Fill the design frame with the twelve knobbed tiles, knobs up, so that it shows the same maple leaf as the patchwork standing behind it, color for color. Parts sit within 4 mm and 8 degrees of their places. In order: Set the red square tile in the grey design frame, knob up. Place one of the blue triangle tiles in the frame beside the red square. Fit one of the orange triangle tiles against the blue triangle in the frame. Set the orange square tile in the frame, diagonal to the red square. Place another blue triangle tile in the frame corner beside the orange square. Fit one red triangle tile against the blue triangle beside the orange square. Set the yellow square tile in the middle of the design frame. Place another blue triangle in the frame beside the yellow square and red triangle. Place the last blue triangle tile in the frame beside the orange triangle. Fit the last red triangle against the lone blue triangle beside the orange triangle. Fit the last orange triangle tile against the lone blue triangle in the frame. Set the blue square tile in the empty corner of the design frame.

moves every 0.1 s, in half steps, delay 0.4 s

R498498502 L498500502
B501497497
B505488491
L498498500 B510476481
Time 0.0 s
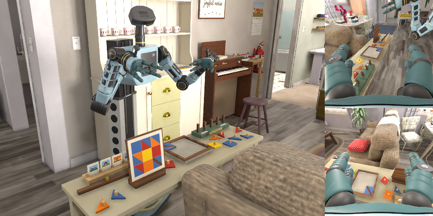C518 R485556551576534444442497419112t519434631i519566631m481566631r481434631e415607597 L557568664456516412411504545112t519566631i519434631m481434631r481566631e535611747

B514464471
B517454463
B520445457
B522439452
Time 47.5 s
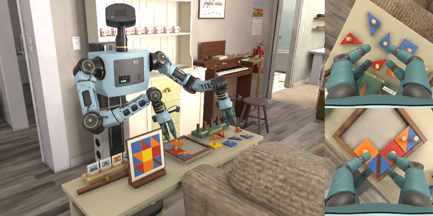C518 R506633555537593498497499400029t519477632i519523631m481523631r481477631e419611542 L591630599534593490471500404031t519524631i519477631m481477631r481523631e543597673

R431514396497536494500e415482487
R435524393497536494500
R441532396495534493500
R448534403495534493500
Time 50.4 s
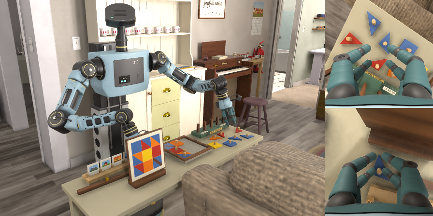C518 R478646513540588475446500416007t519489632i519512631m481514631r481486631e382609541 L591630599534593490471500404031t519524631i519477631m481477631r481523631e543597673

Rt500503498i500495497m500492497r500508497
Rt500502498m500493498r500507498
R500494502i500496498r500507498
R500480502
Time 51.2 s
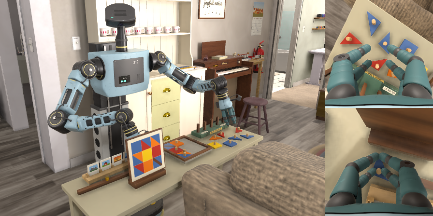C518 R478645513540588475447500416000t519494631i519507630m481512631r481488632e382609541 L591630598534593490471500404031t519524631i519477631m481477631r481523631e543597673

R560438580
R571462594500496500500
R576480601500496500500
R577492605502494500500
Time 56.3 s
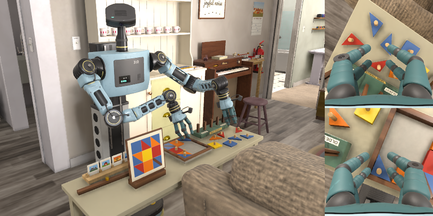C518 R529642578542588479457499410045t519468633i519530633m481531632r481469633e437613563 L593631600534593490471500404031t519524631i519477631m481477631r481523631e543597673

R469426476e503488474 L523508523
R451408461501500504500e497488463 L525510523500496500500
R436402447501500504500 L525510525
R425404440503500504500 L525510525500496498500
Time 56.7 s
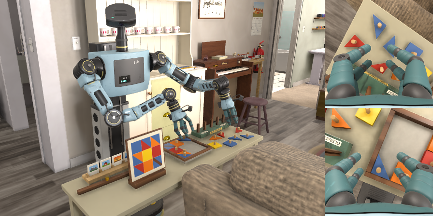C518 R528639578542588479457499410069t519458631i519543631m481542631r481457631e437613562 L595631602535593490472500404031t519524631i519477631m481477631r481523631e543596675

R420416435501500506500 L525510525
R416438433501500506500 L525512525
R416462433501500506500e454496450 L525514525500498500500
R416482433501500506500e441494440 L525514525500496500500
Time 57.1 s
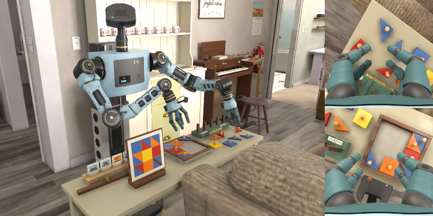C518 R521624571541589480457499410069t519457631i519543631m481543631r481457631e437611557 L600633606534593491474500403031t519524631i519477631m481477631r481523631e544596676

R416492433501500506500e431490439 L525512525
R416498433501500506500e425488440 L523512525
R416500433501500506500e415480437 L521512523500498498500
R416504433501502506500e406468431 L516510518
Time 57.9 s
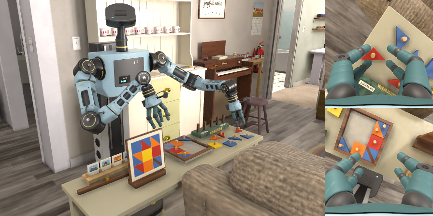C518 R494613550536592483458499409069t519457631i519543631m481543631r481457631e418609540 L609638614535593492477500403031t519524631i519477631m481477631r481523631e544594680

R459506471e446470481 L507506509500498498500
R478502485
R489502494500500502500
hold
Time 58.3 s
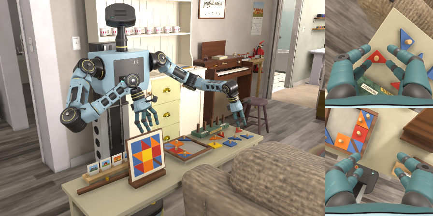C518 R481615539533593484458499409069t519457631i519543631m481543631r481457631e401601529 L611640616535593492478500402031t519524631i519477631m481477631r481523631e543594680

R498500500
hold
hold
hold
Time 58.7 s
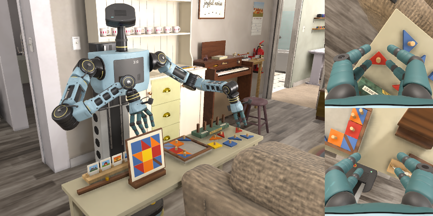C518 R477616536532593484458499409069t519457631i519543631m481543631r481457631e393598527 L612641617535593493479500402031t519524631i519477631m481477631r481523631e543594680

L500512502500500502500t500496500i500505500m500506500r500495500
L501524504
L501528504t500496500i500505500m500506500r500495500
L500524502t500496500i500505500m500506500r500495500
Lt500496500i500505500m500506500r500495500
Lt500496500i500505500m500506500r500495500
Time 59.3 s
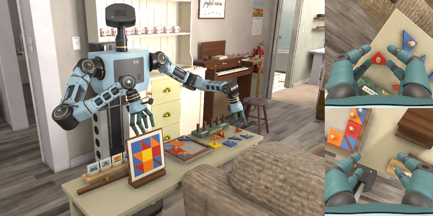C518 R477616536532593484458499409069t519457631i519543631m481543631r481457631e394598527 L612641617535593493479500402029t519523631i519478631m481478631r481523631e543594680

Lt500496500i500505500m500506500r500495500
Lt500496500i500505500m500506500r500495500
Lt500496501i500505500m500501500r500499500
Lt500496500i500505500
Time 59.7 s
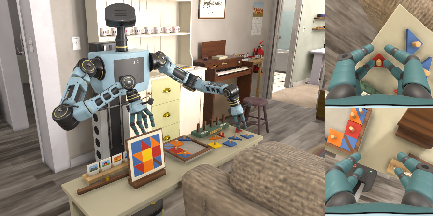C518 R477616536532593484458499409069t519457631i519543631m481543631r481457631e394598527 L612645617535594493479500402018t519517631i519484631m481485631r481516631e543595679

Lt500495500i500505500
Lt500494500i500505500m500501499
Lt500495500
L498494502t500499500i500502499m500504499r500496499
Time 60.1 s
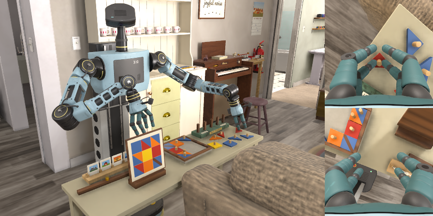C518 R477616536532593484458499409069t519457631i519543631m481543631r481457631e394598527 L612645617535594493479500402007t519513631i519489631m481488632r481514632e543595680

L496482499t500497497i500507496m500510496r500491496
L492468497498504500500t500498498i500505497m500508497r500493497e500498502
L477452489498512500500
L460440479500524500500r500494498
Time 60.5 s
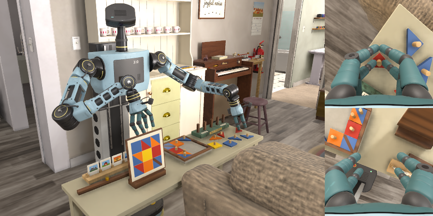C518 R477616536532593484458499409069t519457631i519543631m481543631r481457631e394598527 L612645617535594493479500402000t519507632i519493632m481488632r481514632e543595680

L436440464500534500500
L418450451500540500500
L402468443500544500500
L397484440500546500500e494508503
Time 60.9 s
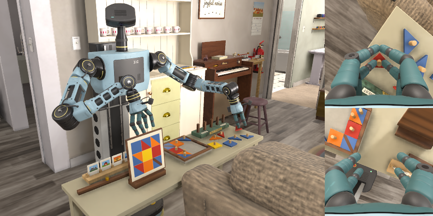C518 R477616536532593484458499409069t519457631i519543631m481543631r481457631e394597527 L611641617534593491477499403000t519507630i519495631m481489631r481513631e543595680

L393494440500546502500e492514497
L393498440500546502500e493518491
L391498440500546502500e494516487
L391500440500548502500e494518481
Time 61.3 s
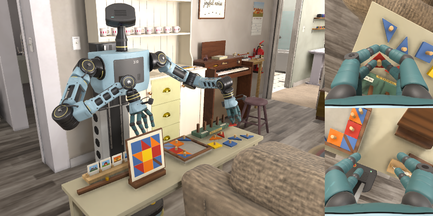C518 R477616536532593484458499409069t519457631i519543631m481543631r481457631e394597527 L599633609533593484457500410000t519507630i519495631m481489631r481513631e543593683

L391500440500548502500
L393500440498546500500
L391498440498546500500
L393498440498546500500
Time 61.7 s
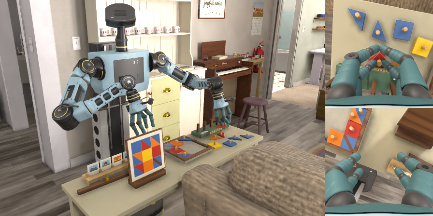C518 R477616536532593484458499409069t519457631i519543631m481543631r481457631e394598526 L582632599527593477435500424000t519507630i519495631m481489631r481513631e542595683

L393498440500546502500t500499499
L393500442500546502500e491526448
L393502442500546502500
L392504444500546502500
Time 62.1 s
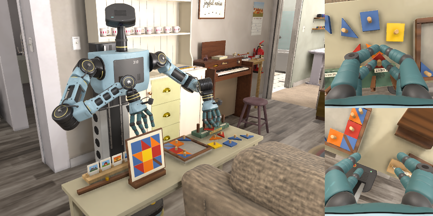C518 R477616536532593484458499409069t519457631i519543631m481543631r481457631e394598527 L564632589520593470417500444000t519507630i519495631m481489631r481513631e541598679

L398506447500546500500
L407508452498544500500
L428508463498536500500
L449506475498528502500t500497500
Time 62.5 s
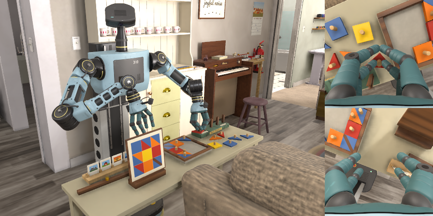C518 R477616536532593484458499409069t519457631i519543631m481543631r481457631e394598527 L546632578511593466405500468000t519508630i519495630m481489631r481513631e540602671

L471502488500516502500
hold
Lt500498499
hold
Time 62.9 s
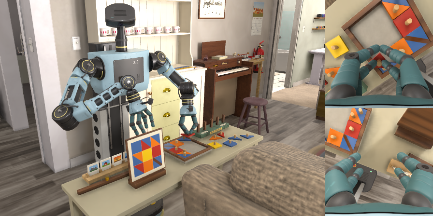C518 R477616536532593484458499409069t519457631i519543631m481543631r481457631e394598527 L530634570503593464400500493000t519508630i519495630m481489631r481513631e538604662

hold
hold
L500514502502500498500
L502528500e490510499
L500534500
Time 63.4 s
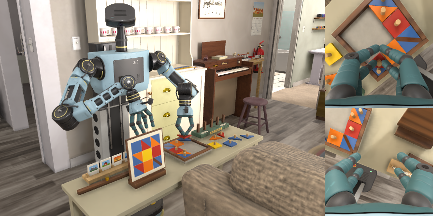C518 R477616536532593484458499409069t519457631i519543631m481543631r481457631e394598527 L526634568500593464400500500000t519508631i519495630m481489631r481513631e538605660

L500530500502500500500
L498522502
L498518504
L495512505
L493508505
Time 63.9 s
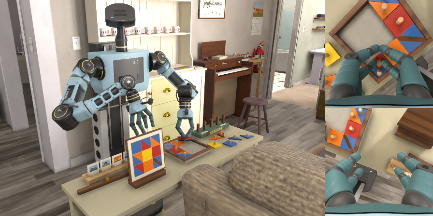C518 R477616536532593484458499409069t519457631i519543631m481543631r481457631e394598527 L527638568500594465400500500000t519508631i519495630m481489631r481513631e537606660

hold
hold
hold
Lt500499499i500503499m500506498
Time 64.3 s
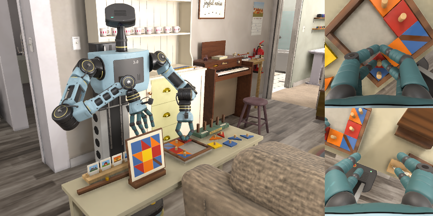C518 R477616536532593484458499409069t519457631i519543631m481543631r481457631e394598527 L526641568500594466400500500000t519508631i519495630m481489631r481513631e536606661

L500498502t500503500i500498500m500502499r500498499
Lt500510501i500488501m500494500r500505500
L500496502t500515501i500483501m500489500r500509500
Li500484501m500488500r500509500
L500494502t500507500i500490500m500492500
L500488502
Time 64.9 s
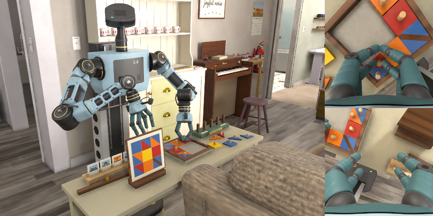C518 R477616536532593484458499409069t519457631i519543631m481543631r481457631e394598527 L526642568500594466400500500000t519509630i519494631m481489631r481513631e536607661

L506478501
L524466499498494500500
L549458498498490500500
L579460496500486500500
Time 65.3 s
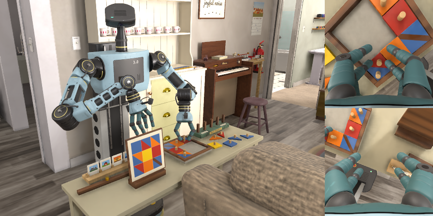C518 R477616536532593484458499409069t519457631i519543631m481543631r481457631e394598527 L526641569500594466400500500029t519523632i519478632m481478631r481522631e536607661

L603470495500484500500
L620492493500482500500e517482496
L626512494498482500500e511486495
L624528494498482498500e507492493
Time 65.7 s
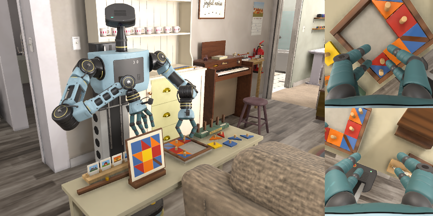C518 R477616536532593484458499409069t519457631i519543631m481543631r481457631e394598527 L529637568501594465400500498031t519523631i519477631m481477631r481523631e538605661

L614534494498482498500
L589532497498484498500
L561526498498488498500
L532514500
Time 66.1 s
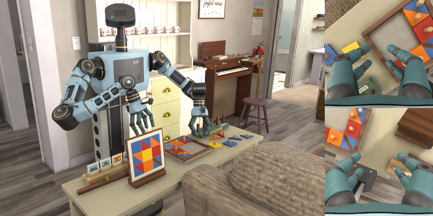C518 R477616536532593484458499409069t519457631i519543631m481543631r481457631e394598527 L548634567503594465401499488031t519523631i519476631m481477631r481523631e541601660

hold
hold
hold
hold
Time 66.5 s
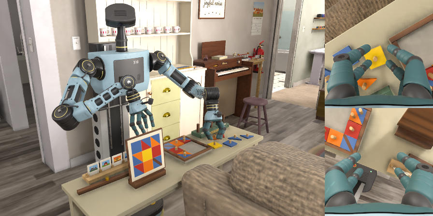C518 R477616536532593484458499409069t519457631i519543631m481543631r481457631e394598526 L564640566507594465402499479031t519523631i519476631m481477631r481523631e542600659

L498512502t500494500i500506500m500506500r500494500
L496524501
L496530501t500494500m500506500
L496524499t500494500i500506500m500506500r500494500
L498514500t500494500i500506500m500506500r500494500
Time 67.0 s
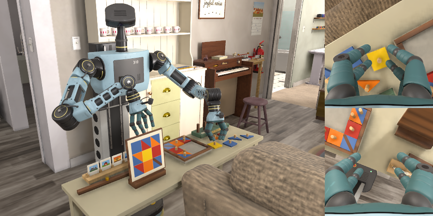C518 R477616536532593484458499409069t519457631i519543631m481543631r481457631e394598527 L566640566508593465402500478031t519523631i519476631m481477631r481523631e542600658

Lt500494500i500506500m500506500r500494500
Lt500494500i500506500m500506500r500494500
Lt500494500i500506500m500506500r500497500
Lt500494499i500506499m500501499r500499499
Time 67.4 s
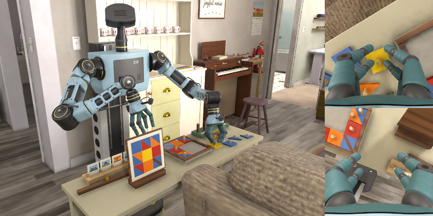C518 R477616536532593484458499409069t519457631i519543631m481543631r481457631e394598526 L566645566508593465402500478018t519516631i519483631m481483631r481517631e541601659

Lt500495500i500506500
Lt500498499i500503499m500506498r500494498
Lt500496498i500507497m500512496r500489496
Lt500498498i500504497m500509497r500492497
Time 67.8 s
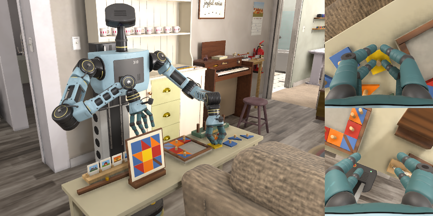C518 R477616536532593484458499409069t519457631i519543631m481543631r481457631e394598527 L566645566508593465402500478003t519509632i519489631m481488632r481513632e541601659

L498494502r500493498
L496484501i500503498
L492470499500498500500
L475452493500496500500
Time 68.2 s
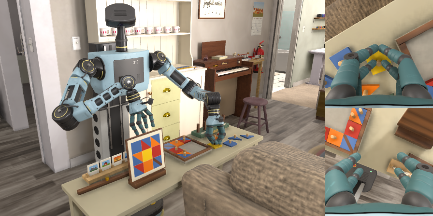C518 R477616536532593484458499409069t519457631i519543631m481543631r481457631e394598527 L566646566508593465402500478000t519506631i519493631m481488632r481513631e541601659

L451440486500494500500
L420440476500492500500r500492497e491506473
L397452469500492500500e483514461
L380472462500490500500e474522452
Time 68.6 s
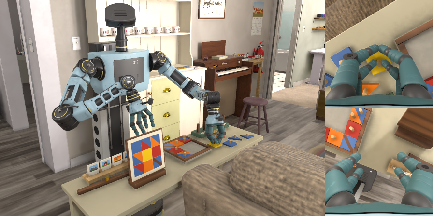C518 R477616536532593484458499409069t519457631i519543631m481543631r481457631e394598527 L566644566508593465403500478000t519506630i519493630m481489632r481513632e541601659

L374490460500490500500e468524450
L378504460500490500500e462526447
L388508463500492500500e470514452
L413508473500492500500e485502462
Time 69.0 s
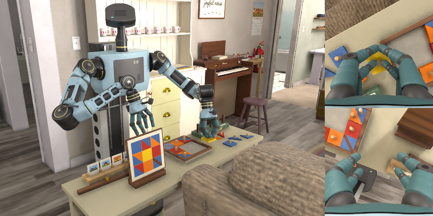C518 R477616536532593484458499409069t519457631i519543631m481543631r481457631e394598527 L555634562510593465403500474000t519506630i519493630m481489632r481513632e541601655

L438506482e495496473
hold
L486502498
hold
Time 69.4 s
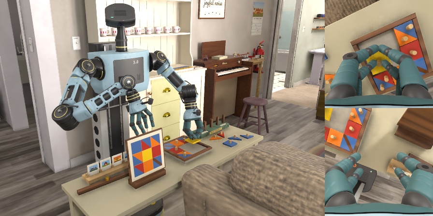C518 R477616536532593484458499409069t519457631i519543631m481543631r481457631e394598527 L535634555512593466405501468000t519506630i519493630m481489632r481513632e535605647

hold
L500498502
hold
hold
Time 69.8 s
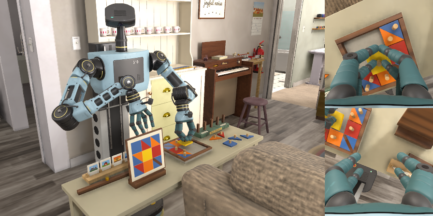C518 R477616536532593484458499409069t519457631i519543631m481543631r481457631e394598527 L527635553513593466406501466000t519506630i519493630m481489632r481513632e535605643

hold
hold
L499498504
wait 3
L500510502498498502500
L502522500498498504500
L502530502
L500528502
L498522502
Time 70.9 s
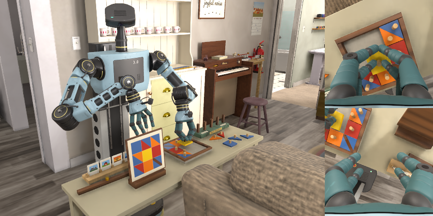C518 R477616536532593484458499409069t519457631i519543631m481543631r481457631e394598527 L527635553513593466406501466000t519506630i519493630m481489632r481513632e535605644

L496518501
L494512501
L492508503
L494504503
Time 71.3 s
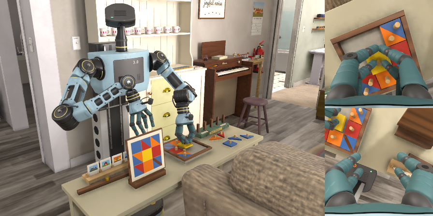C518 R477616536532593484458499409069t519457631i519543631m481543631r481457631e394598527 L527639553511593466406499465000t519506630i519493630m481489632r481513632e534606645

hold
hold
hold
L500498502t500500499i500502499m500506498r500494498
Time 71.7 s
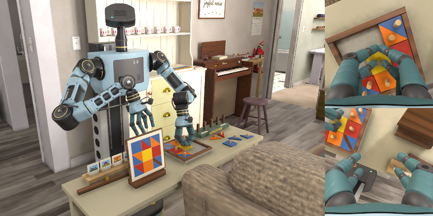C518 R477616536532593484458499409069t519457631i519543631m481543631r481457631e394598527 L526641553511593466406499465000t519506630i519493630m481489632r481513632e534606645

Lt500507500i500495500m500499499r500501499
L500496502t500514501i500487501m500491500r500508500
Lt500516501i500485501m500489499r500510499
L500496502m500489500r500509500
L500494502m500494500
L502486502i500497500r500502500
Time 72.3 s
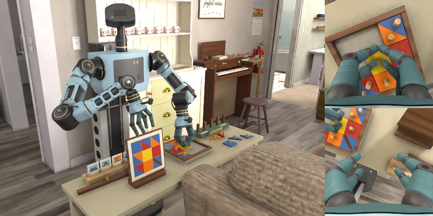C518 R477616536532593484458499409069t519457631i519543631m481543631r481457631e394598527 L526642553511593466406499465000t519508630i519492630m481488632r481513632e533607646

L505478505
L521466511
L540458521500498500500
L566458535e526482530
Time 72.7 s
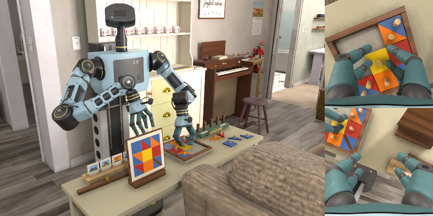C518 R477616536532593484458499409069t519457631i519543631m481543631r481457631e394598527 L526641553511593466406499465029t519523631i519478631m481477631r481523631e534606646

L589466546e529480544
L604480552500498500500e529480554
L610490555
L612496557500498498500
